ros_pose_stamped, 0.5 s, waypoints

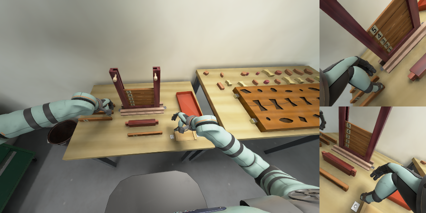R 400 -124 837, 1 39 -92, 100 -3 0, 49, tips 13 8 104, 18 70 106, 3 70 106. L 506 219 853, -4 -1 -100, -100 7 3, 30, tips 13 -18 105, 17 -61 105, 4 -61 105. Base. Camera 146 -9 1345, 60 -8 -80, -11 -99 2
right_pose: {position: {x: 0.4002, y: -0.1243, z: 0.8374}, orientation: {x: -0.702, y: -0.684, z: -0.143, w: 0.138}}
right_gripper: {position: 0.0493}
right_thumb: {thumb_x: 0.0130, thumb_y: 0.0083, thumb_z: 0.1045}
right_index: {index_x: 0.0180, index_y: 0.0700, index_z: 0.1056}
right_middle: {middle_x: 0.0034, middle_y: 0.0705, middle_z: 0.1056}
left_pose: {position: {x: 0.5059, y: 0.2186, z: 0.8525}, orientation: {x: 0.682, y: -0.731, z: -0.008, w: 0.016}}
left_gripper: {position: 0.0302}
left_thumb: {thumb_x: 0.0131, thumb_y: -0.0180, thumb_z: 0.1049}
left_index: {index_x: 0.0175, index_y: -0.0606, index_z: 0.1050}
left_middle: {middle_x: 0.0035, middle_y: -0.0610, middle_z: 0.1048}
base: {forward: 0.0000, left: 0.0000, turn_left: 0.000}

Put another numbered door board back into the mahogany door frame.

right_pose: {position: {x: 0.4004, y: -0.1242, z: 0.8373}, orientation: {x: -0.702, y: -0.684, z: -0.143, w: 0.137}}
right_gripper: {position: 0.0492}
right_thumb: {thumb_x: 0.0131, thumb_y: 0.0082, thumb_z: 0.1044}
right_index: {index_x: 0.0180, index_y: 0.0704, index_z: 0.1057}
right_middle: {middle_x: 0.0034, middle_y: 0.0703, middle_z: 0.1057}
left_pose: {position: {x: 0.5348, y: 0.3568, z: 0.7745}, orientation: {x: 0.682, y: -0.731, z: -0.013, w: 0.012}}
left_gripper: {position: 0.0299}
left_thumb: {thumb_x: 0.0132, thumb_y: -0.0174, thumb_z: 0.1048}
left_middle: {middle_x: 0.0035, middle_y: -0.0611, middle_z: 0.1047}
